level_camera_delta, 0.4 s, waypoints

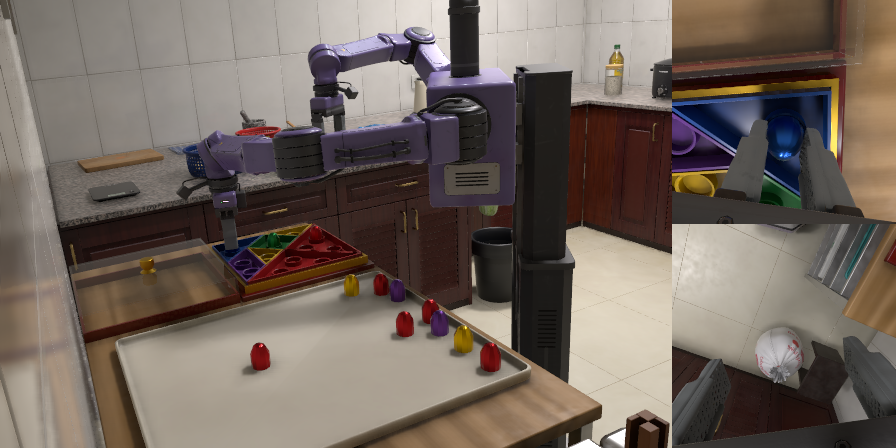R -39 302 1661, 0 100 0, -51 0 -86, 94. L -278 455 1340, 0 100 0, -18 0 98, 29. Base. Camera 502, -2 31 95, 100 8 0

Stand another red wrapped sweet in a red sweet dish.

R500500500 L500495500500500500515 B500500500
